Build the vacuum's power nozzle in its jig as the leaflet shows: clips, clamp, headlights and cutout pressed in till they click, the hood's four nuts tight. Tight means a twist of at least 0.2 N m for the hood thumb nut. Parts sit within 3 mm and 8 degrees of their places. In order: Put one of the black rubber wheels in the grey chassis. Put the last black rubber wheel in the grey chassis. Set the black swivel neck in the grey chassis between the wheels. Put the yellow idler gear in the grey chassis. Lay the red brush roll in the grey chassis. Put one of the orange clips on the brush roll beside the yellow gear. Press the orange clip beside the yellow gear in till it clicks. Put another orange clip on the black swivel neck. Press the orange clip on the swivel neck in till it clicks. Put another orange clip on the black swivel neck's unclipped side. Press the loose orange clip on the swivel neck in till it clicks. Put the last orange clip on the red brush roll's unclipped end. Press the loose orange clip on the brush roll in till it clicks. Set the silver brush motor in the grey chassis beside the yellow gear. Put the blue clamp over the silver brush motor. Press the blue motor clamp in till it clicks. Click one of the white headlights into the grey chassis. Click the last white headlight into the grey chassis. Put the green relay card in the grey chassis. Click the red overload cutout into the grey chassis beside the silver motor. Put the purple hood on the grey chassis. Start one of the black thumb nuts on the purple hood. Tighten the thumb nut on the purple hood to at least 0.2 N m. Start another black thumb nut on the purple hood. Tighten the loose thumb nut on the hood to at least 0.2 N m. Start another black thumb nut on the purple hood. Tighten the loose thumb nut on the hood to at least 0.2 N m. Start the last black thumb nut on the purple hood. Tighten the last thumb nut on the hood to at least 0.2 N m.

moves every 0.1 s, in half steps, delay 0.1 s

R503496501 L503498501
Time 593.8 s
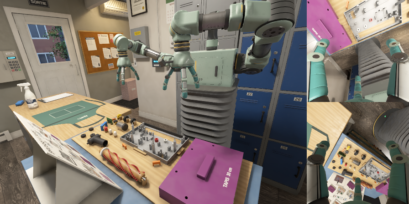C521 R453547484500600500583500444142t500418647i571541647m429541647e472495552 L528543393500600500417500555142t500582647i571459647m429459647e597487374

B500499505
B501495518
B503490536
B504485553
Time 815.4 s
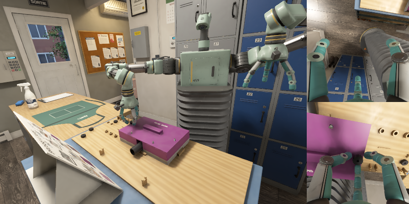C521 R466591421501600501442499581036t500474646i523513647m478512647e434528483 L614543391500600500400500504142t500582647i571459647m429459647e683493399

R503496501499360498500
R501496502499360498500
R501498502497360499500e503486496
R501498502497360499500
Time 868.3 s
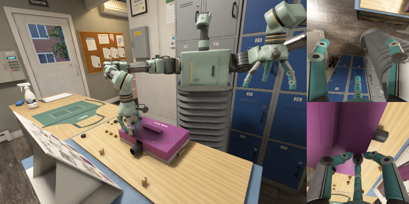C521 R468591397500600500427500432035t500474646i522513646m478513647e439524461 L614543391500600500400500504142t500582647i571459647m429459647e683492399

R503498501500404500500
hold
hold
hold
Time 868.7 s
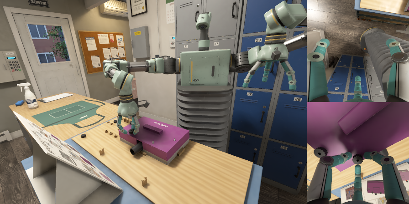C521 R468591397500600500479500402035t500474646i522513646m478513647e439522461 L614543391500600500400500504142t500582647i571459647m429459647e683492399

hold
R502498504t500503500i497498500m504498500
R502498504500504500500t500504500i496498500m504497500
R502500504500522500500m504497500
R501498502500550500500t500504500i496498500m504497500
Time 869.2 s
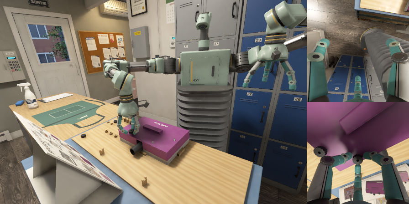C521 R468591397500600500480500402031t500477646i521512646m480512647e439522461 L614543391500600500400500504142t500582647i571459647m429459647e683492399

R501498502500586500500t500504500i496498500m505498500
R501496502500614500500t500504500i496498500m505498500
R501498502500630500500t500499500i496498500m501500500
R501498502498636501500t500503499i496498498m504496498
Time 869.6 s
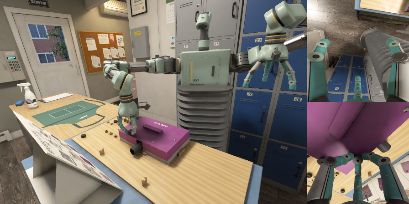C521 R468592397500600501443500418023t500480647i517510647m484510647e439524461 L614543391500600500400500504142t500582647i571459647m429459647e683492399

R501498502498638501500t500508497i490495495m510492494
R502498504500640500500t500513494i485493491m516488490
R502498504500640500500t500513494i484493491
R501496502500640500500
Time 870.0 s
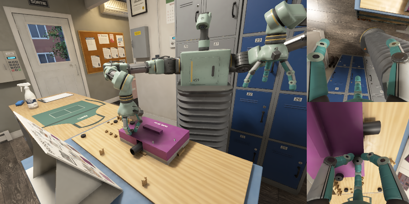C521 R468592397500600500401500483020t500481646i516508646m485510647e439527462 L614543391500600500400500504142t500582647i571459647m429459647e683492399

R501496502501640502500i485493492
R501496502500640500500
R503496501500640500500
R501496502498638501500
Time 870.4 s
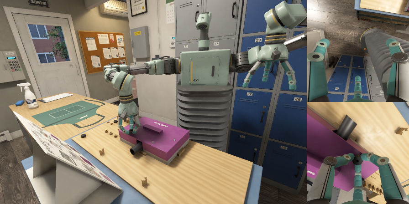C521 R468592397500600501420500560020t500482646i515508646m485509646e439530462 L614543391500600500400500504142t500582647i571459647m429459647e683492399

R501496502499638503500
R501496502501638502500
R503496501500640500500
R501496502500640500500
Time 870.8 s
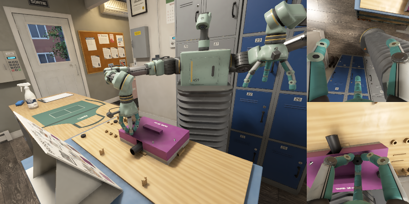C521 R468592398500600500488500599020t500482646i515508646m485509646e439533462 L614543391500600500400500504142t500582647i571459647m429459647e683492399

R501496502498640501500
R501496502500640500500
R500498500500640500500m515488491
R500498500500640500500
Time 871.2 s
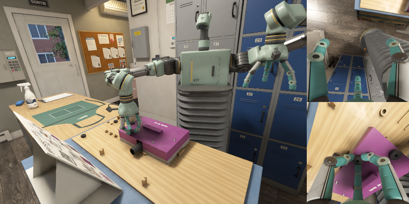C521 R468592398500600500564500577020t500482646i515508646m485509646e439537462 L614543391500600500400500504142t500582647i571459647m429459647e683492399

R500496500501638502500
R501496502501638502500
R501498502500638500500
R501498502500640500500
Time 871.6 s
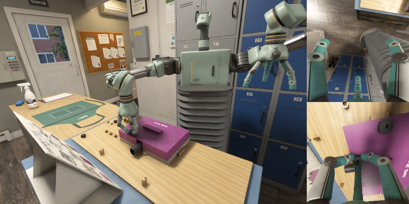C521 R468592397500600500600500507019t500482646i515509646m485509647e440541461 L614543391500600500400500504142t500582647i571459647m429459647e683492399

R501496502500640500500
R501496502500640500500
R499498503500640500500
R499498503500632500500t500508496i489495494m511490493
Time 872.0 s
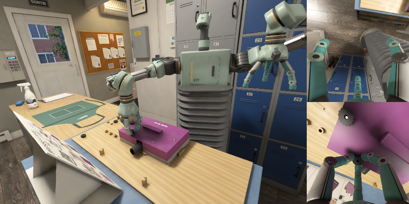C521 R468592397500600500574500432019t500482646i515509646m485509647e440545461 L614543391500600500400500504142t500582647i571459647m429459647e683492399

R499498503500596500500t500503499i496498498m504497498
R501496502t500499500i501500500m499500500
R501496502500498500500t500498500i501501500m498501500
R501494502500458500500t500497500i502502500m497501500
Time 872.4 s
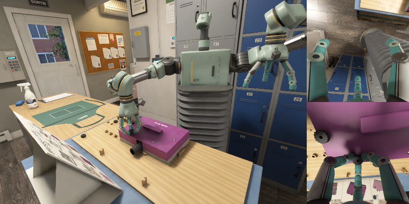C521 R468592397500600500521500402022t500481646i517509646m485510647e441549461 L614543390500600500400500504142t500582647i571459647m429459647e683492399

R501494502500416500500t500496500i503502500m496501500
R501496502500386500500t500495500i505503500m494503500
R501498502500368500500m495502500
R502498504500362500500
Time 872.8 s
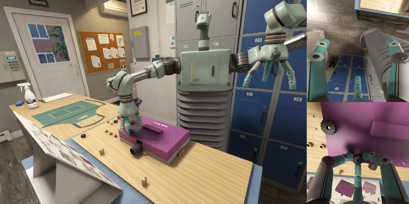C521 R468591397500600500556500417030t500477646i519511646m481512647e441546461 L614543391500600500400500504142t500582647i571459647m429459647e683492399

R502496504500360500500
R502496504500360500500
R501496502500360500500
R501498502500360500500
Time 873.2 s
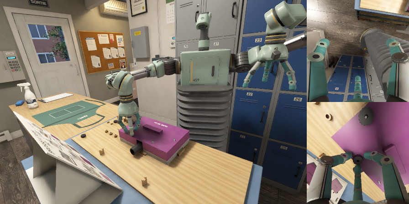C521 R468592398500600500599500483036t500475646i522513646m477513647e440541461 L614543391500600500400500504142t500582647i571459647m429459647e683492399

R501498502500360500500
R501498502500360500500
R503496501500360500500
R503496501499360498500
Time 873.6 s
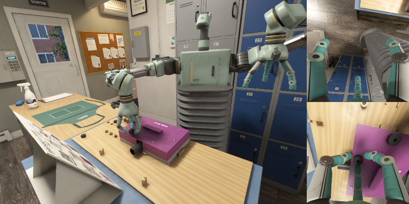C521 R468592397500600501580500560036t500475646i522513646m477513647e439537462 L614543391500600500400500504142t500582647i571459647m429459647e683492399

R501496502499360498500
R501498502500360500500
R501496502500360500500
R501496502500360500500
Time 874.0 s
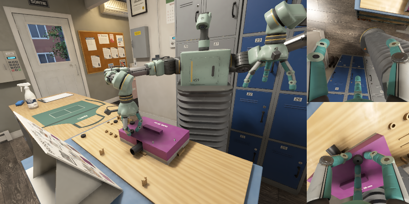C521 R468592397500600501511499599036t500475646i522513646m477513647e439533462 L614543391500600500400500504142t500582647i571459647m429459647e683492399

R501496502500360500500
R502498504500360500500
R502498504499360498500
R502498504499360498500
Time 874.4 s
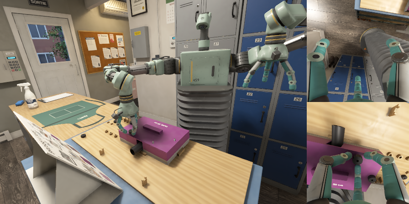C521 R468591397500600500435499576036t500475646i522513646m477513647e439530461 L614543391500600500400500504142t500582647i571459647m429459647e683492399

R501496502500360500500
R501496502500360500500
R503496501500360500500
R503498501500360500500
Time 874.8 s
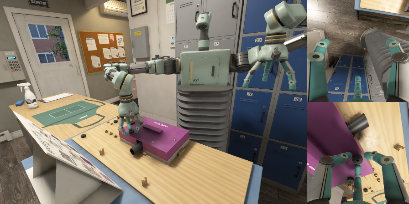C521 R468592398500600500400500505036t500475646i522513646m477513647e439527462 L614543391500600500400500504142t500582647i571459647m429459647e683492399

R501498502500360500500
R501498502500360500500
R501496502500360500500
R501496502500368500500
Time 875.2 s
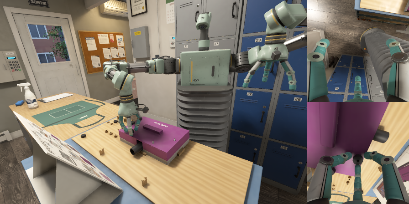C521 R468592398500600500428500431036t500475646i522513646m477513647e439524461 L614543391500600500400500504142t500582647i571459647m429459647e683492399

R501496502500404500500
hold
hold
hold
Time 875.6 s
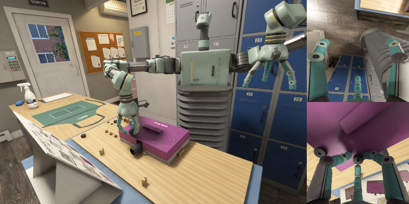C521 R468591398500600500481500402036t500475646i522513646m477513647e439522461 L614543391500600500400500504142t500582647i571459647m429459647e683492399

R503498501500500500500
Rt500503501i497498501m504498500
Rt500504501i496498501m505497500
R501500502500504500500t500504500i496498500
R501500502500524500500t500506500i495497500m505497500
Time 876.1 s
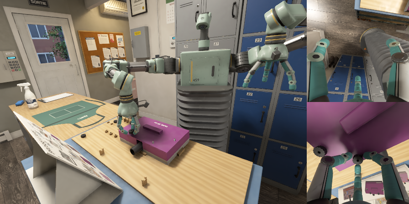C521 R468592397500600500482500402031t500477647i521512647m480512647e439522461 L614543391500600500400500504142t500582647i571459647m429459647e683492399

R501500502500550500500t500506500i494497500m505497500
R501498502500586500500i495497500m505497500
R501498502500612500500t500501499i498499499m501499499
R501498502500630500500t500506497i492496496m507496496
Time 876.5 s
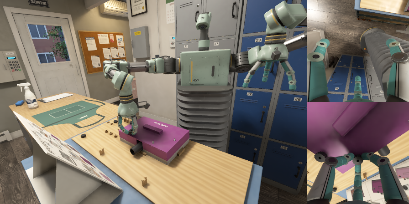C521 R468592397500600500459500409022t500481648i517509648m484509648e439523461 L614543391500600500400500504142t500582647i571459647m429459647e683492399

R501498502500638500500t500511494i486493492m513492492
R501498502500640500500t500515493i482491490m517490490
R501496502501640502500
R501496502501640502500i484491491
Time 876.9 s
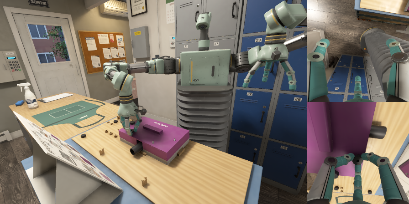C521 R468592397500600500407501463020t500482646i515509646m485509646e439526461 L614543390500600500400500504142t500582647i571459647m429459647e683492399

R501496502499640503500
R501496502498640501500
R501496502498640501500
R501496502500640500500
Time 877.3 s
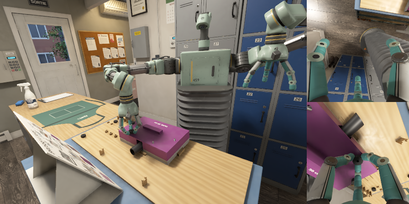C521 R468592397500600500409500542020t500482646i515509646m485509646e439529462 L614543391500600500400500504142t500582647i571459647m429459647e683492399

R501496502500640500500
R501496502500640500500
R501496502501638502500t500513494m515489491
R501496502501638502500
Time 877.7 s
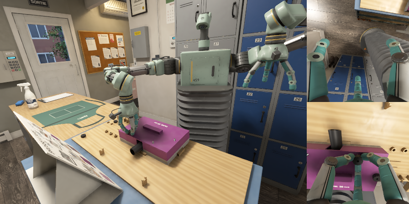C521 R468592397500600500468500595019t500482646i515509646m485509646e439533462 L614543391500600500400500504142t500582647i571459647m429459647e683492399

R501496502501640502500
R501496502498640501500
R501496502498640501500
R501496502500640500500
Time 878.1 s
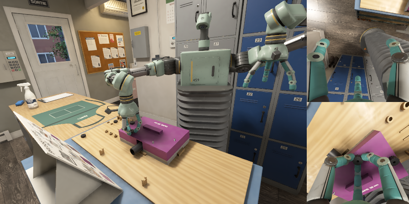C521 R468592397500600500547500588019t500482646i515509646m485509646e439536462 L614543390500600500400500504142t500582647i571459647m429459647e683492399

R501498502500640500500
R501498502500640500500
R501496502500640500500
R501496502500640500500
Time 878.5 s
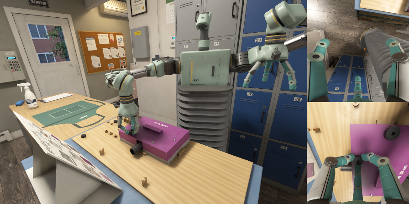C521 R468592397500600500596500527019t500482646i515509646m485509646e439540462 L614543391500600500400500504142t500582647i571459647m429459647e683492399

R501496502500640500500
R501498502500638500500
R501496502500638500500
R501496502500638500500
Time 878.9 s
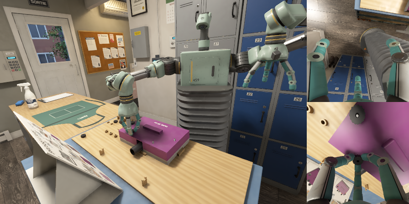C521 R468592397500600500586500449019t500482646i515509646m485509646e440544461 L614543390500600500400500504142t500582647i571459647m429459647e683492399

R501496502500632500500t500510496i488492494m512492494
R501498502500598500500t500503499i496497498m504497498
Rt500499500i501500500m499500500
R501496502500498500500t500498500i502501500m498501500
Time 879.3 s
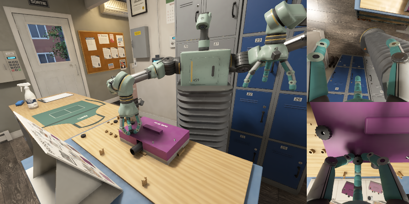C521 R468592397500600500528500404020t500482647i516509647m485509646e441549461 L614543391500600500400500504142t500582647i571459647m429459647e683492399

R501494502500456500500t500497500i502502500m497501500
R501494502500416500500t500496500i503503500m496502500
R501496502500390500500t500494500i505503500m495503500
R502498504500372500500t500496500
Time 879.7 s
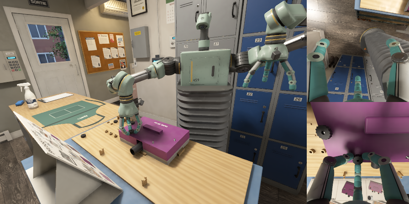C521 R468592397500600500540500409027t500478647i518511647m482510647e441548461 L614543391500600500400500504142t500582647i571459647m429459647e683492399

R502498504500366500500
R501496502500364500500
R503496501500364500500
R501496502500364500500
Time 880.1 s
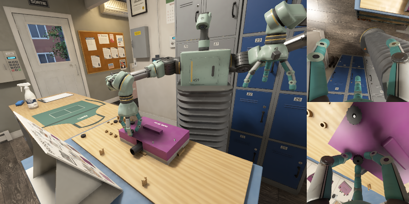C521 R468592397500600500592500461035t500474647i522513647m478513647e440543461 L614543391500600500400500504142t500582647i571459647m429459647e683492399

R502498504500364500500
R501498502500364500500
R501496502500364500500
R501496502500364500500
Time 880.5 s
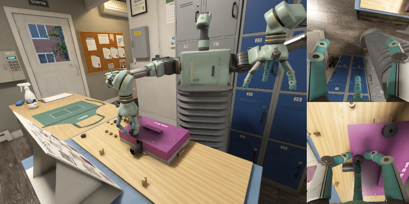C521 R468592397500600500592500538036t500474647i523513647m478513647e439539462 L614543391500600500400500504142t500582647i571459647m429459647e683492399

R501496502500364500500
R503498501500364500500
R503498501499364498500
R501498502499364498500
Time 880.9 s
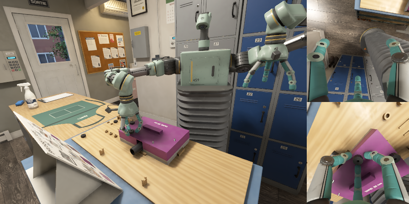C521 R468592397500600501537500593036t500474647i523513647m478513647e439535461 L614543391500600500400500504142t500582647i571459647m429459647e683492399

R502498504500364500500
R502496504500364500500
R502496504500364500500
R501496502500364500500
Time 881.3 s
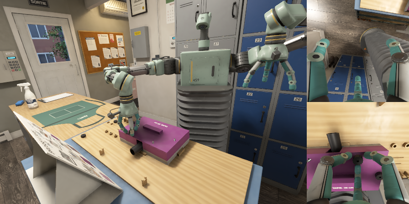C521 R468592397500600500460500592036t500474647i523513647m478513647e439531462 L614543391500600500400500504142t500582647i571459647m429459647e683492399

R501496502500364500500
R501496502500364500500
R501498502500364500500
R501498502500364500500
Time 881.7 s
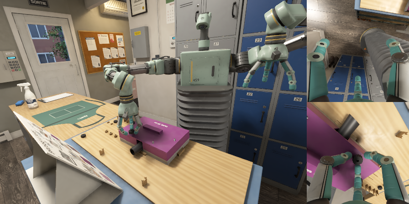C521 R468592397500600500407499536036t500474647i523513647m478513647e439528461 L614543391500600500400500504142t500582647i571459647m429459647e683492399

R501498502500364500500
R503496501500364500500
R503496501500364500500
R501496502502364499500
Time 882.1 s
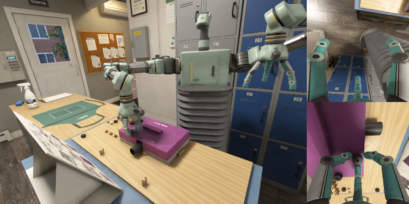C521 R468592397500600500409500459036t500474647i523513647m478513647e439526461 L614543391500600500400500504142t500582647i571459647m429459647e683492399

R501498502502372499500
R501498502500408500500
hold
R501496502500484500500
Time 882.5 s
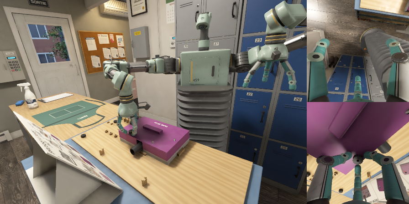C521 R468592397500600500460500409036t500474647i523513647m478513647e439523461 L614543391500600500400500504142t500582647i571459647m429459647e683492399

hold
R501496502
hold
hold
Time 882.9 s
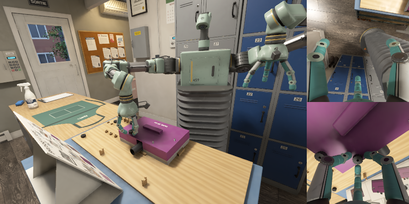C521 R468592397500600500466500406036t500474647i523513647m478513647e439523461 L614543391500600500400500504142t500582647i571459647m429459647e683492399

hold
R501500502t500506500i495497500m504497500
R501500502500504500500
R501500502500524500500t500506500i495497500m504498500
R501498502500550500500t500506500i494497500m505498500
R502498504500584500500t500501500i495497500m505498500
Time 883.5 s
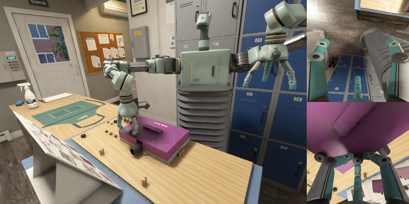C521 R468592397500600501463500407026t500480647i518510647m481510647e439523461 L614543391500600500400500504142t500582647i571459647m429459647e683492399

R501498502498610501500i499499499m505497500
R501498502498628501500t500503498i496499498m501499499
R501498502500634500500t500511496i489495494m508494495
R501498502500636500500t500517493i481491490m515489490
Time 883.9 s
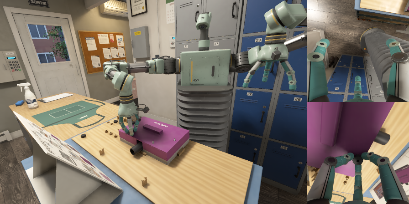C521 R468592397500600500419500441022t500480647i517509647m485510647e439525461 L614543391500600500400500504142t500582647i571459647m429459647e683492399

R501498502500636500500t500520490i477488486m520486486
R501498502498638501500m520486487
R501496502498638501500
R501496502500638500500t500518491i479488487
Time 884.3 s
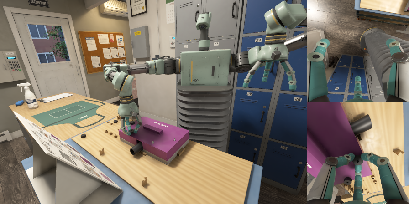C521 R468592397500600500401500516019t500483647i515508646m485509646e439528462 L614543391500600500400500504142t500582647i571459647m429459647e683492399

R501496502500636500500
R501496502500636500500
R501496502501636502500
R501496502500636500500
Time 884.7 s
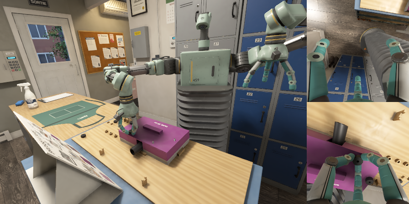C521 R468592397500600500442500582019t500483647i515508646m485510646e439532462 L614543391500600500400500504142t500582647i571459647m429459647e683492399

R501496502500634500500
R501496502500616500500
R501496502501596502500
R501496502501578502500
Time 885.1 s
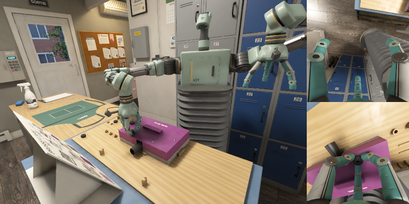C521 R468592397500600500515500599019t500483647i515508646m485510646e439535462 L614543391500600500400500504142t500582647i571459647m429459647e683492399

R501496502500572500500t500513494i485491492m514489492
R501496502500572500500t500514494i484491492m515488491
R501496502500572500500t500513494i485491492m514488492e502504495
R501498502500572500500m514488491
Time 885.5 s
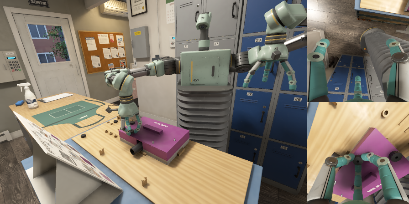C521 R468592397500600500557500582019t500483647i515509647m485510646e439537462 L614543391500600500400500504142t500582647i571459647m429459647e683492399

R501498502500572500500
R501496502500572500500
R501498502500572500500
R501498502500572500500
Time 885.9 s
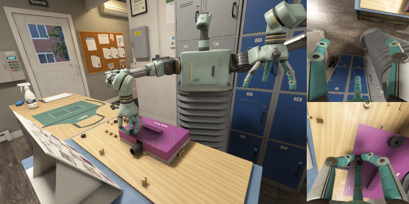C521 R468592397500600500585500552019t500483647i515508647m485510646e439538462 L614543391500600500400500504142t500582647i571459647m429459647e683493399

R501498502500572500500
R501496502501572502500t500515493i482491490m516486490
R501496502501572502500t500516492i480490488m517485488
R501498502500572500500t500518491i477489487m518483487
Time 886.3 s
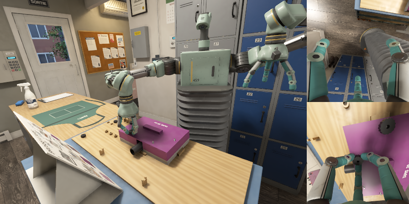C521 R468592397500600500599500513019t500483647i516507647m486510646e439540462 L614543391500600500400500504142t500582647i571459647m429459647e683493399

R501496502500568500500t500516492i480491489m515485489
R501496502500548500500t500517492i477491488m516483488
Rt500518491i475493487m516481487
R501496502498508501500m515479487
